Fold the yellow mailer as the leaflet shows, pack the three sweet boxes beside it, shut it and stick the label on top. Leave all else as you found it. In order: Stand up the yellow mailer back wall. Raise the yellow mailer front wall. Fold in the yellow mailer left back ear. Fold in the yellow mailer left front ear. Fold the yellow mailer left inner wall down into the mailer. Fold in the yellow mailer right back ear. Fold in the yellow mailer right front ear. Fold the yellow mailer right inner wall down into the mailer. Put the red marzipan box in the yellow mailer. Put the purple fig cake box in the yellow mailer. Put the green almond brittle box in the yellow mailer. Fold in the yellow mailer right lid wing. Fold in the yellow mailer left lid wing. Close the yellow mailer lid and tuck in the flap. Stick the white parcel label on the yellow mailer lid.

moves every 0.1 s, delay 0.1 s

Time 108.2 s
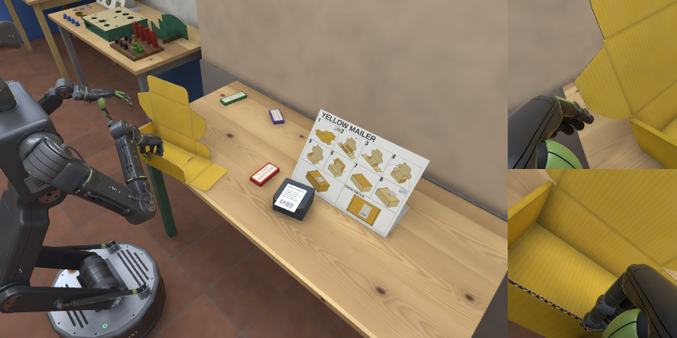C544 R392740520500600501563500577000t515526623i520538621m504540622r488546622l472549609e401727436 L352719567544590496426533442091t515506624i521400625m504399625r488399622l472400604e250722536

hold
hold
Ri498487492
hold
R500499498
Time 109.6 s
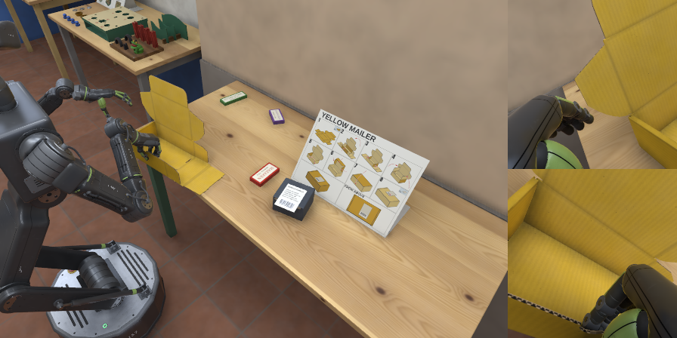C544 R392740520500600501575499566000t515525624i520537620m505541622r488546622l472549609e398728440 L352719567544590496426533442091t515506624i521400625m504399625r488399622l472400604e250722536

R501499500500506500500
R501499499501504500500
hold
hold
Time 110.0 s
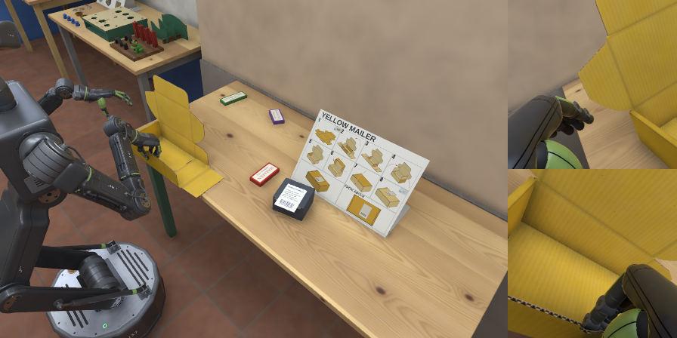C544 R392740521500600501580499559000t515525624i520537620m505541622r488546622l472549609e396729441 L352719567544590496426533442091t515506624i521400625m504399625r488399622l472400604e250722536

Rt505517496i498488492
Rt502508498i499494496m500498498
Rt500499500i500501500m500501500
Rt500498500i500502501m500502500r500503500l500503500
Rt500496499i500504501m500504500r500505500l500505500
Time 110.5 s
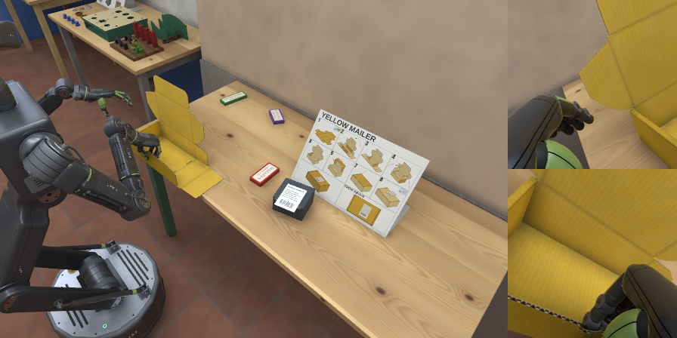C544 R392740520500600501581499559000t515524624i520538620m504541622r488546622l472549609e396729441 L352719567544590496426534442091t515506624i521400625m504399625r488399621l472400604e250722536

Rt500491500i501518503m499518502r499521502l500516500
Rt501481500i501536505m500530504r499528501l500527500
Rt501488501i501528504m500525503r500521500
Rt500497500i500521501m501516501r501509498
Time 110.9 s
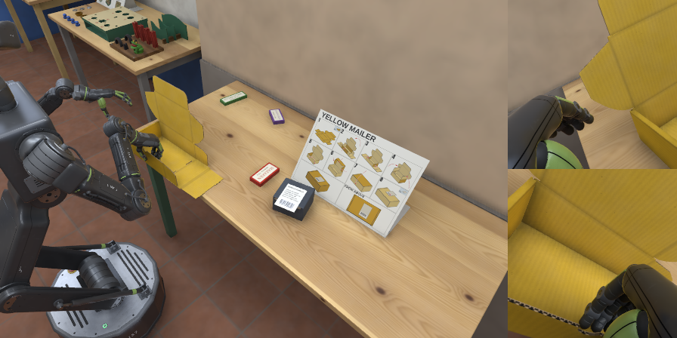C544 R392740520500600502581499559027t515515624i521555624m504558624r487565624l472565610e396729441 L352719567544590496426534442091t515506624i521400625m504399625r488399621l472400604e250722536

Rt500507500i500509499m500509500r501506498l501506499
Rt500507500i500506500r500504499
hold
Rt500502500
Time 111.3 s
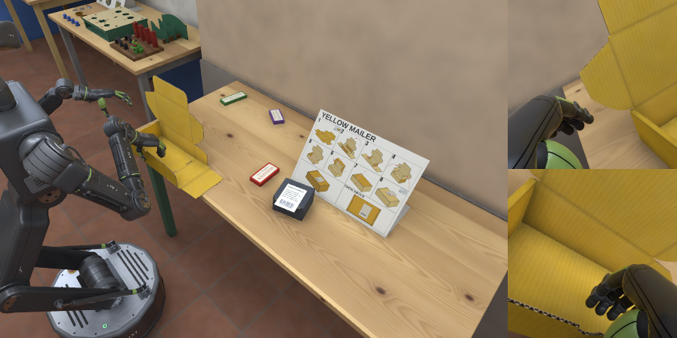C544 R392740520500600502581499559048t515514624i521577625m504576625r488577621l473580609e396729441 L352719567544590496426533442091t515506624i521400625m504399625r488399621l472400604e250722536

Rm500501500
hold
Re512493502
R500499500e526484504
Re532478505
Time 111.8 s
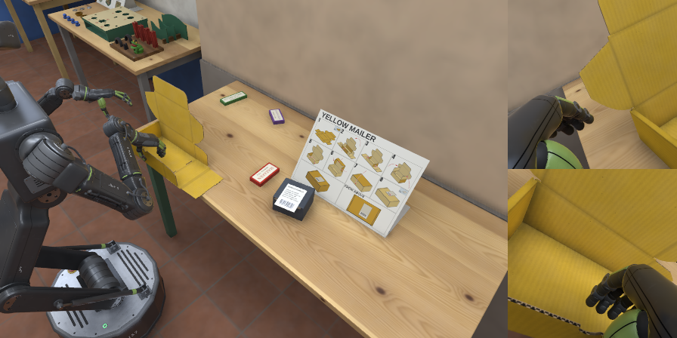C544 R392740521500600502580499559047t515516624i521578626m504578625r487578621l473581609e398728442 L352719567544590496426533442091t515506624i521400625m504399625r488399622l472400604e250722537

R501499499e532474505
Re530473506
R501499499e528471507
Re525470508
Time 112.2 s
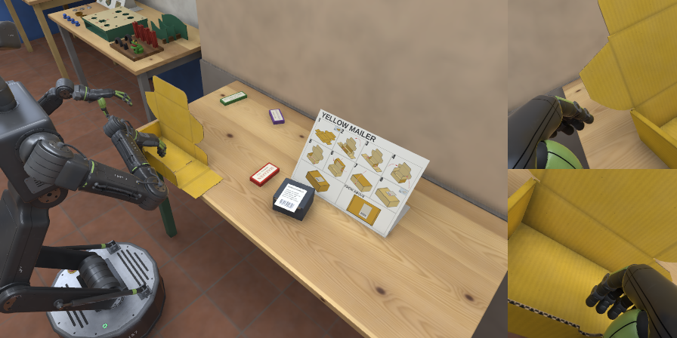C544 R392740521500600501580499559047t515516624i521578626m504578625r487578621l473581609e412717444 L352719567544590496426533442091t515506624i521400625m504399625r488399622l472400604e250722537

Re523468509
Re521467509
R501498499e519465510
Re516464511
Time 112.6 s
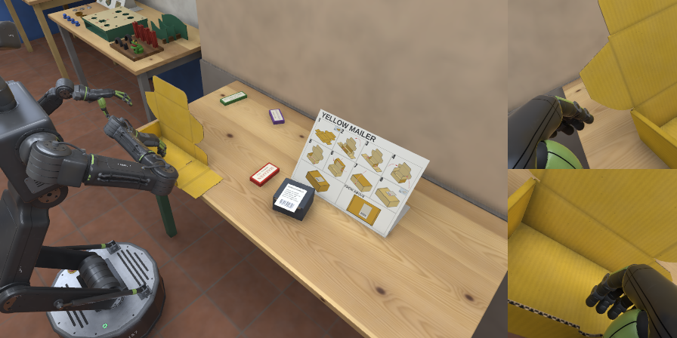C544 R392740521500600501580499560047t515516624i521578626m504578625r487578621l473581609e422703447 L352719567544590496426534442091t515506624i521400625m504399625r488399622l472400604e250722537

Re514463512
R499498498e510468511
R497497496e505480507
R496494495e502489504 L506502496500500503500
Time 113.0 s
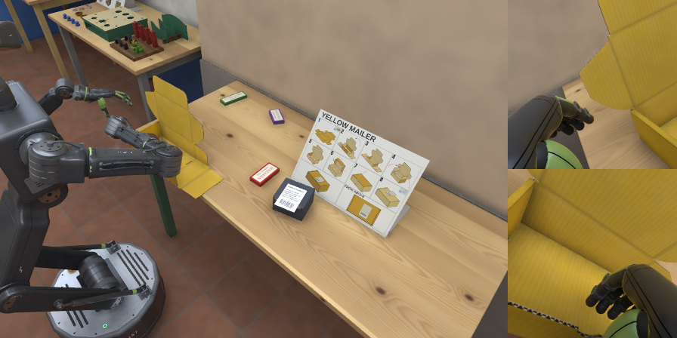C544 R392740520500600501580499559047t515516624i521578626m504578625r487578621l473581609e428688452 L352719567544590496426533442091t515506624i521400625m504399625r488399622l472400604e250722536

R496490494500500500500 L517510490499499510500
R498481494 L527513484498498515500
R501466494 L531510479498498517500
R509461488 L531503475499498518500
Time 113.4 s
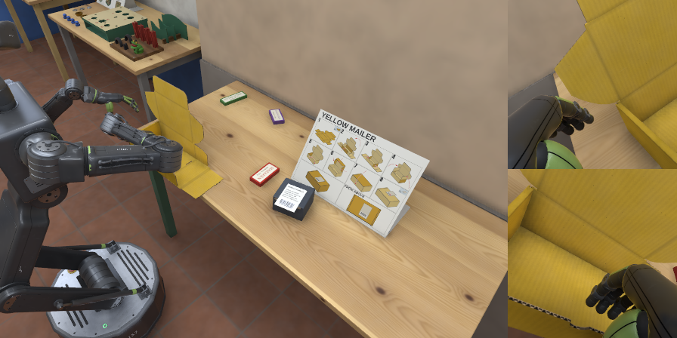C544 R390734518500600501580499559047t515516624i521578626m504578625r487578621l473581609e429684453 L360725562529596494422519440091t515506624i521400625m504399625r488399622l472400604e261724543

R522468476 L530497471499498518500
R535478469502499502500 L529495468499498518500
R543483468507498507500 L529497466499498518500
R548488474511497511500 L524504467499499515500
